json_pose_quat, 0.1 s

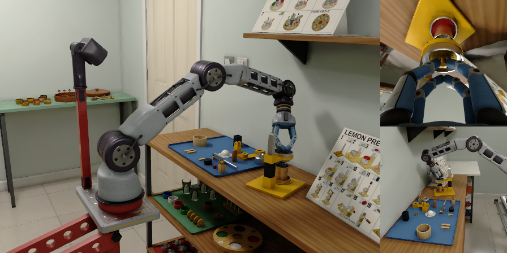R 941 -151 977, -32 -44 -84, 83 -56 -2, 7, tips 19 -12 146, 18 11 146, -18 6 146, -18 -6 146. Base. Camera -102 -1180 1449, 49 83 -26, 86 -50 1
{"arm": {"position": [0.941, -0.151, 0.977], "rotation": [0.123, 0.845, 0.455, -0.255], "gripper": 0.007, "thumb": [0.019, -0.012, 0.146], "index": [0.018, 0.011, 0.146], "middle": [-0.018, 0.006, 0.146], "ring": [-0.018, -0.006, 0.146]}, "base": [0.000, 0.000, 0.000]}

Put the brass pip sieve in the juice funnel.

{"arm": {"position": [0.940, -0.152, 0.976], "rotation": [0.107, 0.852, 0.459, -0.228], "gripper": 0.000, "thumb": [0.019, -0.005, 0.144], "index": [0.018, 0.001, 0.142], "middle": [-0.018, -0.001, 0.142], "ring": [-0.018, 0.002, 0.142]}}
